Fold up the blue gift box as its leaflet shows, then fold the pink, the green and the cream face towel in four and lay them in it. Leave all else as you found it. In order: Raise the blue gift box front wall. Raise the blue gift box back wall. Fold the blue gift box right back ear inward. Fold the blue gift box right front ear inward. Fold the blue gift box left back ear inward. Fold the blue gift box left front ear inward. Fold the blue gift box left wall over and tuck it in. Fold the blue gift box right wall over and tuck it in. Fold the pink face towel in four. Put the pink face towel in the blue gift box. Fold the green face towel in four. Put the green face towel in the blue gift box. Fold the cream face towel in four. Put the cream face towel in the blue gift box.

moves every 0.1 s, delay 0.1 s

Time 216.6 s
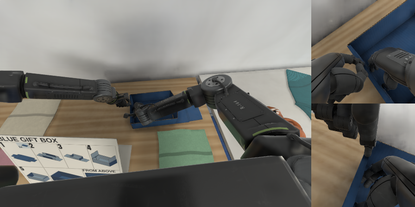C557 R469655333463593499497500600036t512515605i517564605m504563605r489564602l477566592e553581314 L462636328523591464504463407000t527434579i524408602m505466554r492469549l481469546e396549290 E494557

Rt501500499 Li499497499
Rt502500499
hold
R499500500
R497500499i501500500 L497504498
R493500499 L494504498i500496499
R489500498t503500501 L491504497e496505496
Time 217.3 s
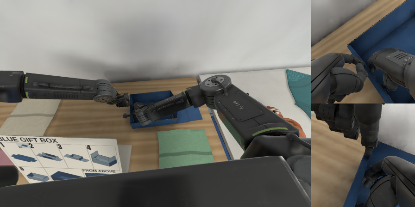C557 R469655333463593499498500600036t511515604i517564605m504563605r489564602l477566592e553581314 L462636328523591464504463407000t527434579i524408602m505466554r492469549l481469546e396549290 E494557

R487500498t501500501e487501501 L488504497e493507493
R485500497i501498500e486499501 L487504496e491508491
R484499497500500501500t499500500 L486504496i499498499e492509491
R485499497 L486504496
R486500497 L487503496i499500500
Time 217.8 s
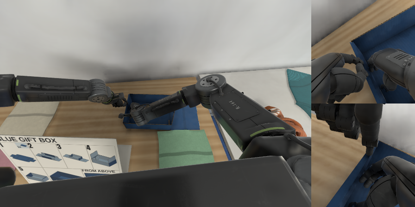C557 R464655332463593499498500600037t513515605i517565606m504563605r489564602l477566592e548581314 L457636327523591464504462407000t527434579i525404601m505466554r492469549l481469546e392550286 E494557

R488500497i502497499 L489503496i498502501
R489500498 L491503497
L494503497i498504502
Li498505502
Li498505502
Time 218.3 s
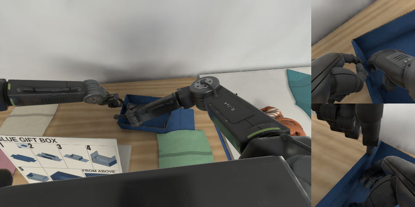C557 R459655331463593499498500600036t513515605i518563605m504563605r489564602l477566592e544582313 L453636326523590464504462407000t527434579i525403600m505466554r492469549l481469546e389551282 E494557

Li498506502
Ri500500501 Li497507503
Li497508503
R504497500i500501501
R512494501 Li497509503
R521489503499499499500 Li497510503
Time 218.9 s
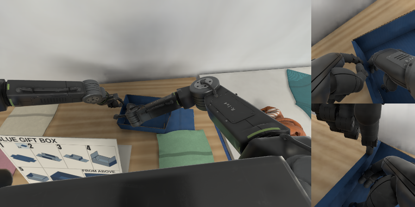C557 R459655331462593499498500600035t513515605i518562605m504563605r489564602l477566592e544582312 L452636326523590464504462407000t527434579i525404600m505466554r492469549l481469546e388551282 E494557

R528484503497497498500i500501500e526483509 Li497510503
R532480504495495496500e529474511
R534476504494493494500e530468511 Li497509503
R536473505492492493500e531462510
R539472506491491492500e532458508 Li498508503
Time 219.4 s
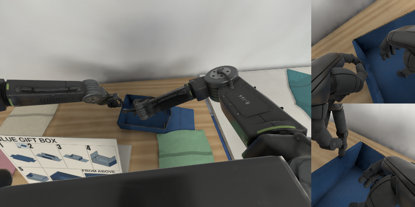C557 R471647333467594492493505600036t513515605i518564606m504563605r489564602l477566592e555574316 L452636326523590464504462407000t527434579i524407601m505466554r492469549l481469546e388551282 E494557

R542473506490491492500
R546475506489492492500 Li498510503
R549477507488494493500 Li498509503
R551478508488495494500e535465494 Li498509503
R553481508489497494500e536468491 Li498507502
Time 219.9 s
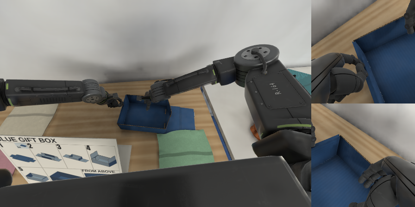C557 R490636335479595475483521596036t513515605i518564606m504563605r489564602l477566592e570558317 L452635326523590464504462407000t527434579i523412603m505466554r492469549l481469546e388551282 E494557

R554483508489497494500e534472489 Li499505502e502500504
R554487508489497494500e532478487 Li499504501
R554491508489497494500 Li499503501
R554495507489498495500
R553497506490498496500 Li499502501
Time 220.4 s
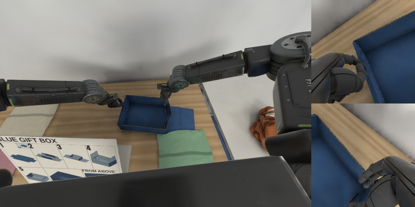C557 R513631338488591460481538591036t513515605i518564606m504563605r489564602l477566592e585547312 L452636326523590464504462408000t527434579i523412603m505466554r492469549l481469546e388551282 E494557

R551499505491498496500 Li499501501
R548500505492499497500 Li499500500
R545501504492499497500e519501487 Li499501500
R541500504493499497500e515500489 Li500499499
R537500503494499497500e513500490 Li500499500
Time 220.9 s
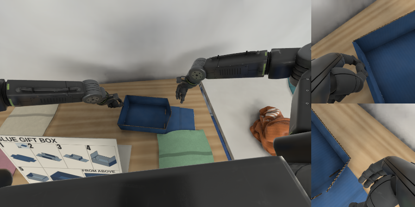C557 R534630340493585448482550585036t513515605i518564606m504563605r489564602l477566592e597546305 L452636326523590464504462408000t527434579i523411603m505466554r492469549l481469546e388551282 E494557

R532499503495499498500e510501492 Li500498500
R525500502496499498500
hold
R506500500
hold
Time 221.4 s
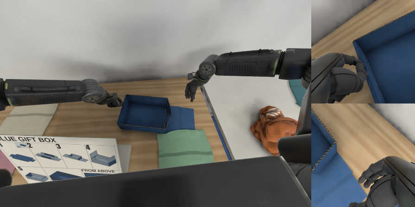C557 R545629341496582443482555581036t513515605i518564606m504563605r489564602l477566592e601546302 L452635326523590464504462408000t527434579i524411604m505466554r492469549l481469546e388550282 E494557

R500500499500500500500 Li500498499
Li500497499
Li500497498
Rt513505500i500508500m500504501r500501500 Li500495498
Rt535523494i501529495m499522502r499510501l499503500 Li500495498
Rt544541481i503545486m499541497r498524499l496513497 Li500493497
Rt531554467i504543480m500553485r497547487l492526490
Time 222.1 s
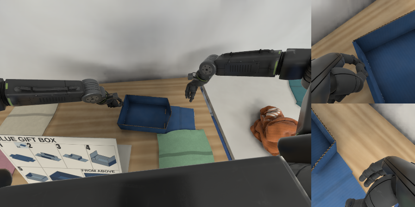C557 R546629341496582443482555581039t527520605i518573605m504569607r489566603l477566592e601546302 L452635326523590464504462408000t527434579i524411603m505466554r492469549l481469546e388550282 E494557

Rt505553462i503529481m501540483r497543483l492528485
Rt490537473i502514488m501525483r498531482l494521487 Li500495498
Rt492516488i501504496m500506495r499509493
Rt494503500i501497503m500492506r500499500l499506494 Li500494499
Rt495494509i501488511m500453517r501479513l500496503
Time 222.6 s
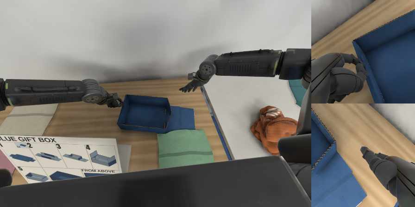C557 R546629341496582443482555581025t552585563i522619583m504625589r486618586l467599576e601546302 L452635326523590464504462408000t527434579i524410602m505466554r492469549l481469546e388550282 E494557

Rt489488514i502484513m501417495r504435508l505464513
Rt482484513i502481513m501422461r506418475l512435495 Li501491497
Rt482487508m497455449r505438454l514439468 Li501492497
Ri500491504m499488468l513468459
Rt494498499i499494502m501499490l506495473 Li501496498
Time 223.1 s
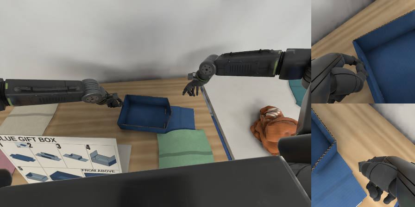C557 R546629341496582443482555581000t534570579i525598600m503534567r491533572l476537573e601546302 L452635326523590464504462408000t527434579i524408603m505466554r492469549l481469546e388550282 E494557

Rt497498501m500501495r500500495l499500491 Li501495497
R499499500t499498501m500501496r500501495l500500497
R494498497501501499500t500498501 Li501493496
R488497493502501499500
R482496490503502498500
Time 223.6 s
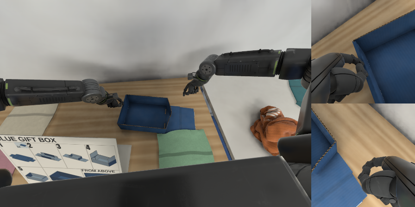C557 R545629341496582443482555581000t527566580i524592601m504534554r492531550l481531546e601545302 L452635326523590464504462408000t527434579i524408602m505466554r492469549l481469546e388550282 E494557

R478496488504502498500e497502503 Li500494498
R475495487505503497500
R473496486506503497500 Li500495498
R470497486506503496500
R467497486506503496500 Li500499499
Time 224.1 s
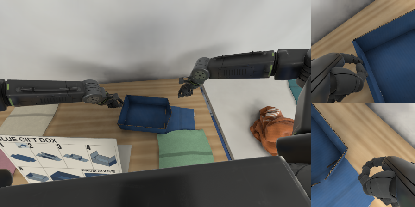C557 R536629336497586449487551585000t528566579i524592601m504534554r492532550l482531546e599546304 L452636326523590464504462408000t527434579i525402600m505466554r492469549l481469546e388551282 E494557

R464498488507504495500
R463499490508505495500 Li500501500
R463502494510505496500 Li500503501
R464505496512504497500e465501518 Li499504502
R467512498513503499500
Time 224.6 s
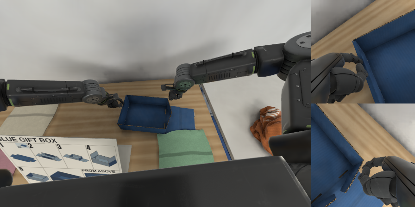C557 R521628332501591458496542591000t528566579i524592601m504534554r492532550l482531546e588545311 L452636326523590464504462408000t527434579i525403599m505466554r492469549l481469546e388551282 E494557

R470519499513503500500 Li499504502
R474525500512503501500 Li499505502
R479528502511503501500 Li499503502
R487528507508502501500 Li499504502
R492526513505499500500e484516504 Li499505502
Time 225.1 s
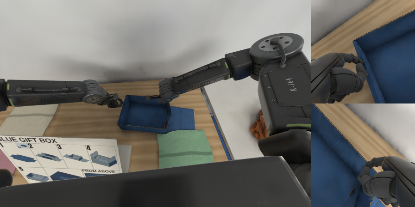C557 R509637333500597475501525597000t528566579i524592601m504534554r492532550l482531546e575551316 L452636326523590464504462408000t527434579i525404600m505466554r492469549l481469546e388551282 E494557

R497518521502496500500 Li498507503
R499509526501494500500
R498502527501492501500 Li498507503
R497500525501491501500
R496499522500491500500i500500501 Li498504501
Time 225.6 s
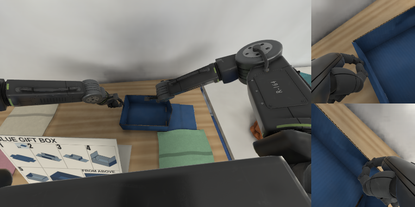C557 R506644341501598479495521598000t528566579i524591602m504534554r492532550l482531546e570555317 L452636326523590464504462408000t527434579i525407602m505466554r492469549l481469546e388551282 E494557

R496499519500493500500 Li498504501
R498499512i501501500
R499499506501498501500i501502499 Li499501500
Li500499500
hold
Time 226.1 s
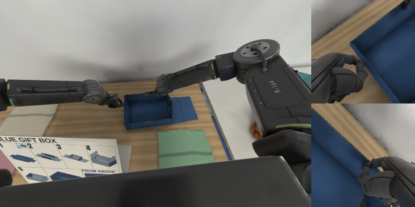C557 R505643348503598479486521597000t528566579i524591603m504534554r492532550l482531546e569555318 L452636326523590463504461408000t527434579i524412603m505466554r492469549l481469546e389551282 E494557

Li500498500
Li500498499
R501497496 L500497499
R502492492499500500500 L499489499499502501500i500498499
R506485490498499500500e507486499 L498485499501505501500i500497499
R513480492495497500500 L499485498504510502500
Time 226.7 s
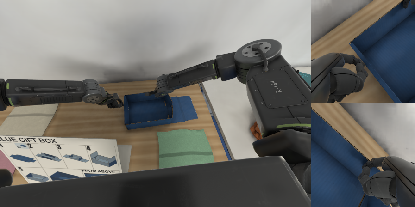C557 R505642348503598479486521597000t528566579i525593602m504534554r492532550l482531546e570554317 L452635325522590462504461408000t527434579i524409602m505466554r492469549l481469546e388550282 E494557

R521477496493496500500 L501490498505514502500
R527477499491495500500i499500500 L502493498506516503500
R533481501491496501500 L503494499507518503500e500494500
R538487501490497501500 L503494500508519503500e500493500
R542493501489498501500 L502495500508520504500e501494501
